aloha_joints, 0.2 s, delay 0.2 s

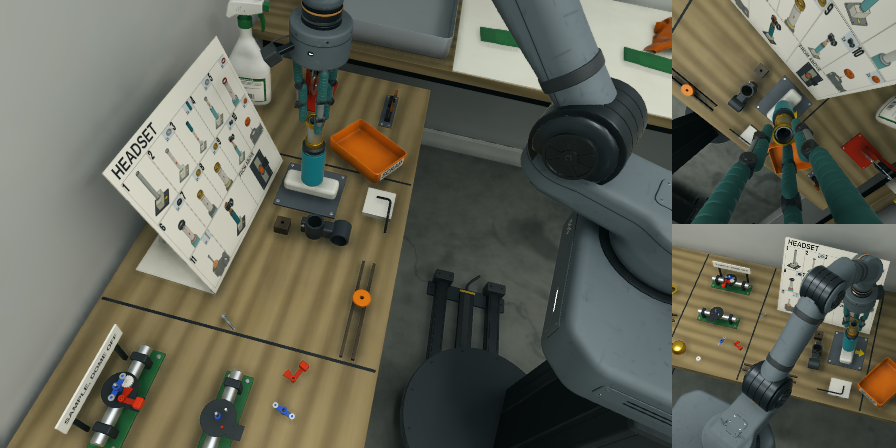R joints 13 1 41 90 -15 57 53, 614 -134 214, 0 0 -100, 99 14 0, 34. Torso joints 814. Base. Camera 341 475 792, 19 -56 -81, -90 -42 8
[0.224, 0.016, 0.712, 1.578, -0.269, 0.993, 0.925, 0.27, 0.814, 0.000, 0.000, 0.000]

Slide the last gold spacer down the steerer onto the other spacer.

[0.218, 0.025, 0.773, 1.601, -0.241, 0.894, 0.953, 0.22, 0.814, 0.000, 0.000, 0.000]
